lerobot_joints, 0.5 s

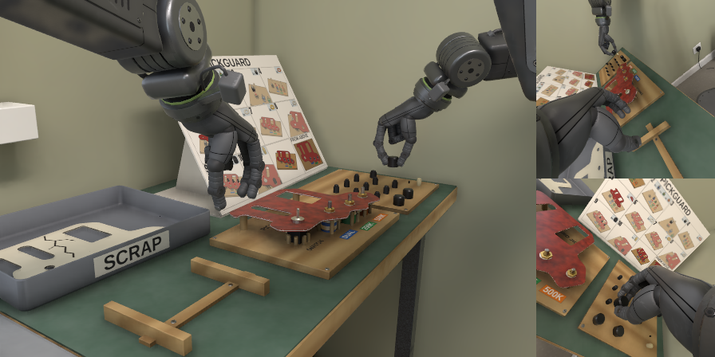R joints 52 65 -73 120 40 -55 49, 479 -221 79, 0 0 -100, 96 28 0, 12, tips 13 27 104, 20 52 105, 5 52 105, -9 35 47, -18 35 43. L joints 82 73 -104 128 83 -38 -14, 383 177 108, 0 0 -100, -38 92 0, 40, tips 13 -13 104, 20 -66 105, 6 -65 105, -8 -34 56, -18 -33 50. Torso joints 797. Base. Camera -68 461 273, 78 -57 -26, -59 -81 1
{"right_j1.pos": 52.2, "right_j2.pos": 65.1, "right_j3.pos": -73.3, "right_j4.pos": 120.2, "right_j5.pos": 40.3, "right_j6.pos": -54.9, "right_j7.pos": 48.7, "right_grip.pos": 15, "right_thumb_x.pos": 12.8, "right_thumb_y.pos": 27.0, "right_thumb_z.pos": 104.2, "right_index_x.pos": 20.0, "right_index_y.pos": 51.8, "right_index_z.pos": 105.3, "right_middle_x.pos": 5.4, "right_middle_y.pos": 52.4, "right_middle_z.pos": 104.9, "right_ring_x.pos": -8.7, "right_ring_y.pos": 34.8, "right_ring_z.pos": 47.2, "right_little_x.pos": -18.4, "right_little_y.pos": 35.3, "right_little_z.pos": 42.6, "left_j1.pos": 81.9, "left_j2.pos": 72.5, "left_j3.pos": -104.3, "left_j4.pos": 128.5, "left_j5.pos": 82.9, "left_j6.pos": -38.3, "left_j7.pos": -14.3, "left_grip.pos": 49, "left_thumb_x.pos": 12.8, "left_thumb_y.pos": -13.1, "left_thumb_z.pos": 104.3, "left_index_x.pos": 19.6, "left_index_y.pos": -65.7, "left_index_z.pos": 105.2, "left_middle_x.pos": 5.5, "left_middle_y.pos": -65.3, "left_middle_z.pos": 104.9, "left_ring_x.pos": -7.9, "left_ring_y.pos": -33.8, "left_ring_z.pos": 55.6, "left_little_x.pos": -17.7, "left_little_y.pos": -32.6, "left_little_z.pos": 50.0, "t1.pos": 796.8, "forward.pos": 0.0, "left.pos": 0.0, "turn_left.pos": 0.0}

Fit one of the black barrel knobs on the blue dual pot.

{"right_j1.pos": 54.0, "right_j2.pos": 44.9, "right_j3.pos": -77.5, "right_j4.pos": 124.3, "right_j5.pos": 31.0, "right_j6.pos": -70.8, "right_j7.pos": 57.5, "right_grip.pos": 0, "right_thumb_x.pos": 13.8, "right_thumb_y.pos": 37.9, "right_thumb_z.pos": 101.1, "right_index_x.pos": 19.0, "right_index_y.pos": 46.4, "right_index_z.pos": 103.3, "right_middle_x.pos": 5.2, "right_middle_y.pos": 48.2, "right_middle_z.pos": 103.0, "right_ring_x.pos": -8.9, "right_ring_y.pos": 35.0, "right_ring_z.pos": 47.1, "right_little_x.pos": -17.9, "right_little_y.pos": 34.6, "right_little_z.pos": 43.1, "left_j1.pos": 81.9, "left_j2.pos": 72.5, "left_j3.pos": -104.3, "left_j4.pos": 128.5, "left_j5.pos": 82.8, "left_j6.pos": -38.2, "left_j7.pos": -14.3, "left_grip.pos": 49, "left_thumb_x.pos": 13.0, "left_thumb_y.pos": -12.8, "left_thumb_z.pos": 104.3, "left_index_x.pos": 19.6, "left_index_y.pos": -65.1, "left_index_z.pos": 105.2, "left_middle_x.pos": 5.0, "left_middle_y.pos": -66.1, "left_middle_z.pos": 104.9, "left_ring_x.pos": -8.7, "left_ring_y.pos": -33.9, "left_ring_z.pos": 55.8, "left_little_x.pos": -17.5, "left_little_y.pos": -32.6, "left_little_z.pos": 50.1, "t1.pos": 797.2, "forward.pos": 0.0, "left.pos": 0.0, "turn_left.pos": 0.0}
